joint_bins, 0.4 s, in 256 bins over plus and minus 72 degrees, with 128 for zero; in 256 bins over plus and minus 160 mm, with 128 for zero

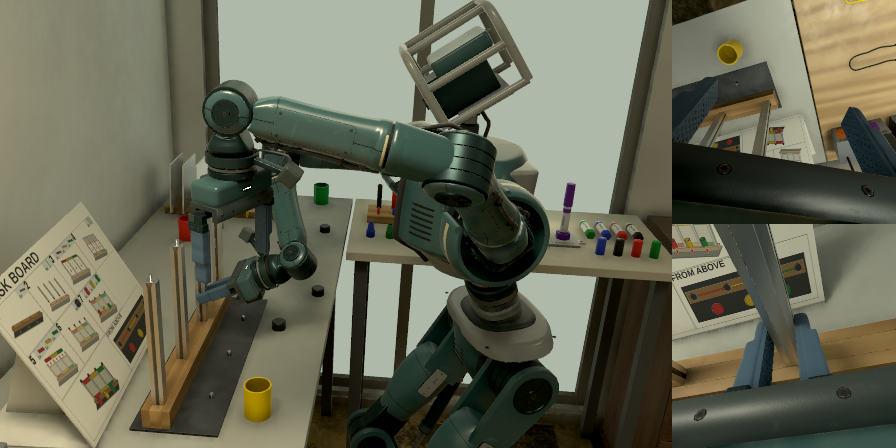R joints 95 9 -120 104 -151 94 125, 538 -46 98, 87 -24 -42, -27 -96 0, 20. L joints 142 41 -133 68 -54 101 151, 497 355 360, 0 0 -100, 70 71 0, 110. Torso joints 360. Base. Camera 538 1233 763, -19 -91 -37, -98 19 3

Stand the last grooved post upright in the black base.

128 128 128 128 128 128 128 83 128 128 128 128 128 128 128 255 128 128 128 128
